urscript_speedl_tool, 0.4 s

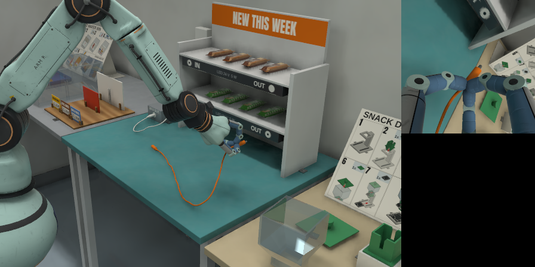R 115 566 1191, 65 63 41, 71 -32 -63, 1, tips 0 -10 133, 5 3 130, -8 6 133. Base. Camera 726, 0 41 91, 100 -1 0

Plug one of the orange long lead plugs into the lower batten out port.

speedl(in_tool([0.099, -0.040, 0.164, 0.22, -0.06, -0.24]), a=5)
rq_move(255)
set_thumb([0.000, 0.000, 0.000])
set_index([0.000, 0.000, 0.000])
set_middle([0.000, 0.000, 0.000])
set_base([0.000, 0.000, 0.000])
